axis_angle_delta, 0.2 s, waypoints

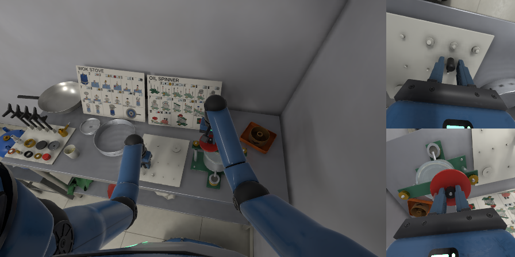R 561 15 238, 0 0 -100, 6 100 0, 24. L 477 335 33, 0 0 -100, 0 100 0, 32. Base. Camera 102 12 951, 58 10 -81, 17 -98 0

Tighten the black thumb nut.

right position: 0.0 0.0 0.0; rotation: 0.00 0.03 -1.00 1.7; gripper: 3.5
left position: 0.0 0.0 0.0; gripper: 0.0
